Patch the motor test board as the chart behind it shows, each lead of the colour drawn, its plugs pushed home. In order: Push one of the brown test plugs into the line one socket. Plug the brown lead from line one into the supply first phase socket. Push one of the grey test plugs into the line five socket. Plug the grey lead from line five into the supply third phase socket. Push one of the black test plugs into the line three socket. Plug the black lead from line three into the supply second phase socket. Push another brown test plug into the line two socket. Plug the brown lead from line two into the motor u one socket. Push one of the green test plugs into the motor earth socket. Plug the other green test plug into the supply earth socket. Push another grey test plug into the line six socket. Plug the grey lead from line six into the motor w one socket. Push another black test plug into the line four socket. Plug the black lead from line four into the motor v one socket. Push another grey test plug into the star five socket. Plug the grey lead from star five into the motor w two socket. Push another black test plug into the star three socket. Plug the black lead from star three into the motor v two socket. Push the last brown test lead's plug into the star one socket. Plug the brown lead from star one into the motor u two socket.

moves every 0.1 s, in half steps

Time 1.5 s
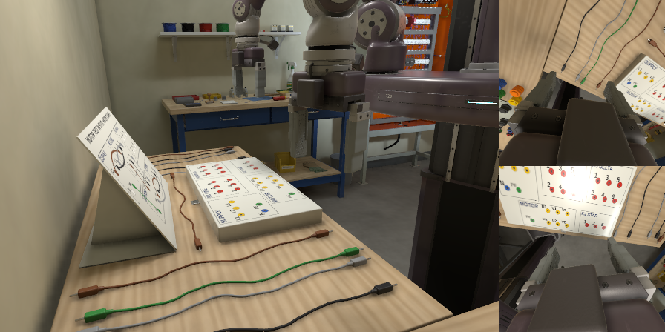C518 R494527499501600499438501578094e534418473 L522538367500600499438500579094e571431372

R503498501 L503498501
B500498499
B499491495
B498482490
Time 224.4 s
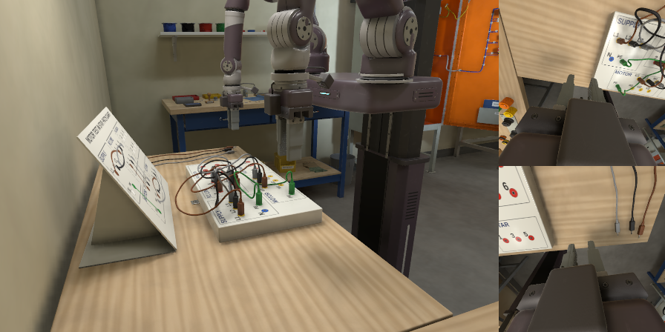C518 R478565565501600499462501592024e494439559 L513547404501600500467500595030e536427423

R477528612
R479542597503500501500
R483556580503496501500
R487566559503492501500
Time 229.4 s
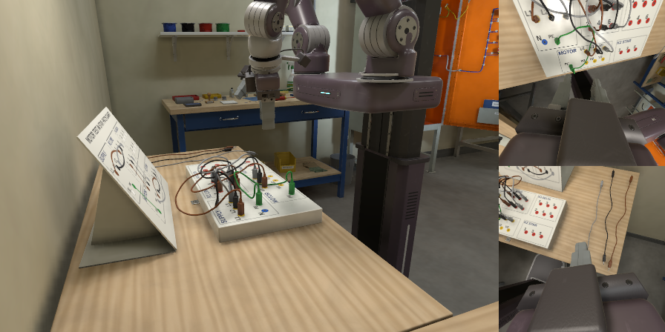C518 R482535580449570450427495568000e522428591 L504537447504594533496467594040e533422439

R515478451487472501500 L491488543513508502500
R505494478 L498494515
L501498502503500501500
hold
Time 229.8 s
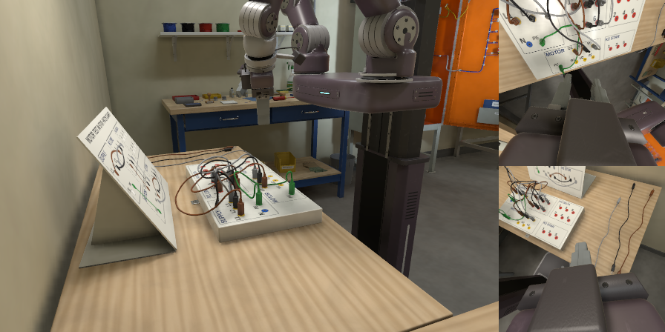C518 R483532574455567440419499559000e521428591 L502535453505592538499462593040e533422441

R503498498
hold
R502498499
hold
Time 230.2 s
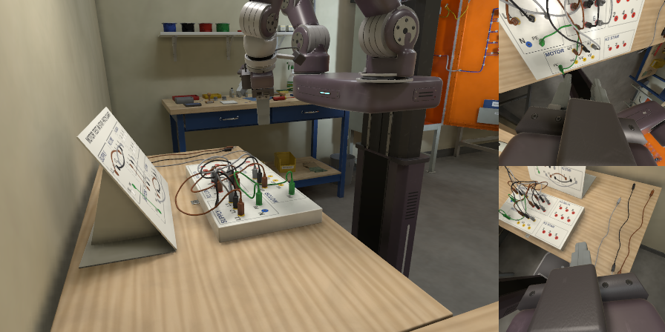C518 R484532574455567440419499559000e521428591 L502536453504592538499462592040e533422441

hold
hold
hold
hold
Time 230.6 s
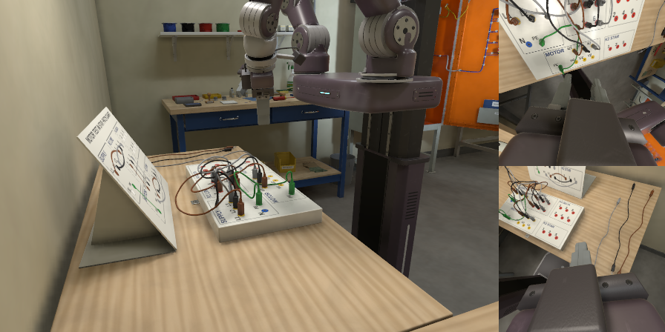C518 R484532574455567440419499559000e521428591 L502536453504592538499462592040e533422441

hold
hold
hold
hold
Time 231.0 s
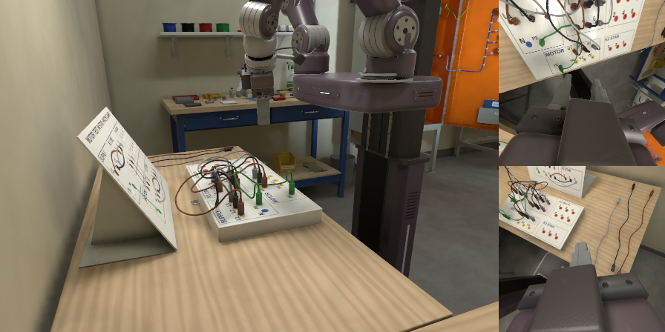C518 R484532574455567440419499559000e521428591 L502536453504592538499462592040e533422441

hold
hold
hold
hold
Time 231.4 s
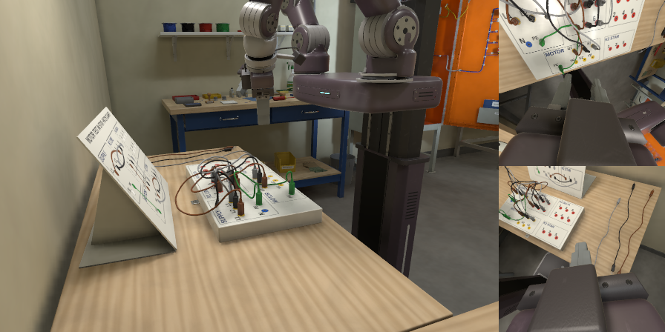C518 R484532574455567440419499559000e521428591 L502536453504592538499462592040e533422441

R505508501500504500530
R512520504498508501500
R522538513496514500500
R529556520494520501500
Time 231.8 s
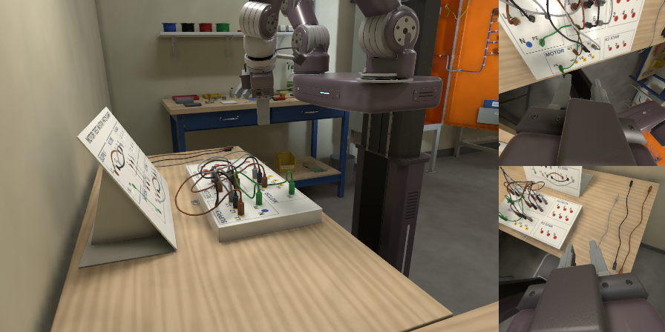C518 R485536575453566441422499562030e521432595 L502536453504592538499462592040e533422441

R534572526492528502500
R541582529494530501500
R544586530496530500500
R544586530500530500500
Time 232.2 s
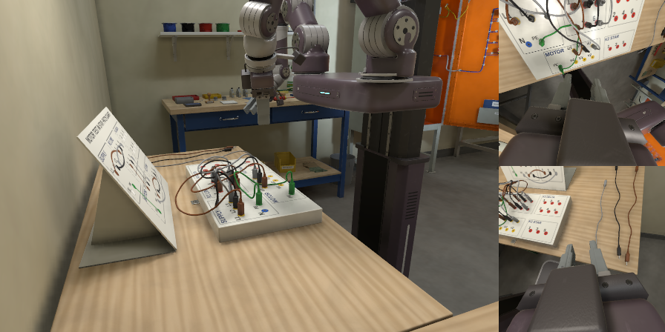C518 R492551581441562448435502576030e529449611 L502535453504592538499462592040e533422441

R544588530503528498500
R545588531505526497500
R542590531507522496500
R541592529507518496500
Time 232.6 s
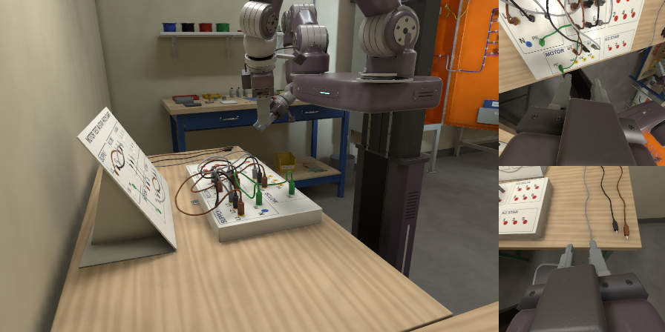C518 R502573588432563462453501588030e541468619 L503535453504592538499462592040e533422441

R535594523506514494500
R530594519505510492500
R525588515505506492500
R521574511
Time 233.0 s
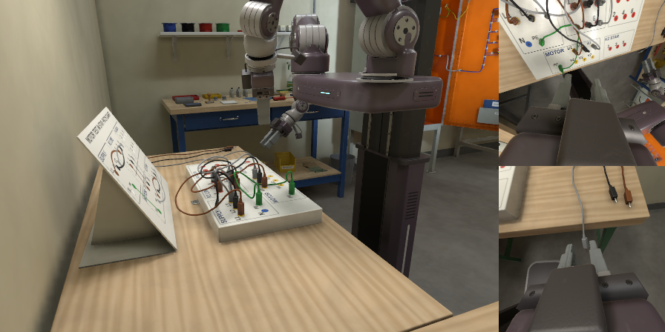C518 R508591592431565469459501591030e549486622 L503535453504592538499462592040e533422441

R513552506502502496500
R508530505
R504514502501500497500
hold
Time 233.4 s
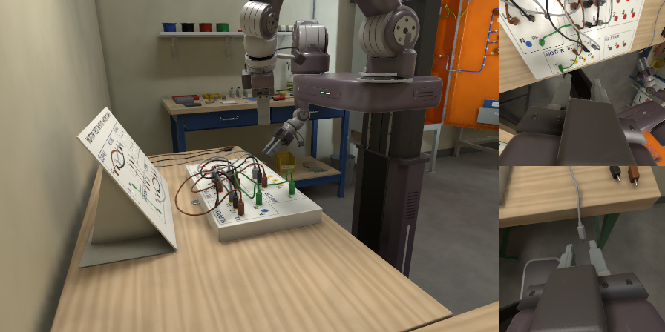C518 R510601594432567470460501592030e550494622 L503535453504592538499462592040e533422441

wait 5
R501498497
hold
hold
hold
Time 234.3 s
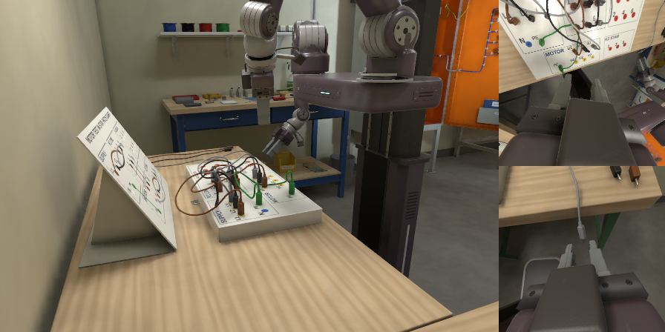C518 R510601594433567470460501592030e550493622 L503535453504592538499462592040e533422441

R496504498
R490510495
R483518492
R479526492
